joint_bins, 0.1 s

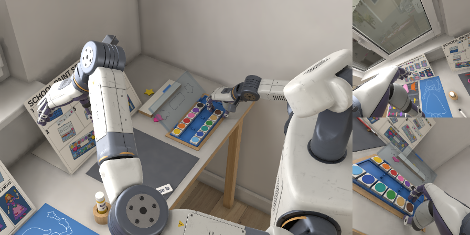R joints -43 50 30 97 40 -33 19, 350 -629 21, 9 -13 -99, 92 -38 13, 43, tips 15 18 124, 24 76 125, 7 76 125, -10 40 61, -22 40 55. L joints 109 9 -73 70 69 -97 57, 625 -10 518, 0 0 -100, -100 0 0, 96, tips 15 12 123, 21 -106 124, 4 -106 125, -13 -107 122, -28 -104 102. Torso joints 660. Base. Camera 204 746 1310, 16 -70 -69, -98 -21 -1

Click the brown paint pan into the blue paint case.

122 137 130 126 143 126 125 113 128 128 128 128 128 128 128 128 128 128 128 129 129 127 129 128 128 128 128 128 128 128 255 128 128 128 128 128 128 128 128 128 128 128 128 128 128 128 128 128 128 128
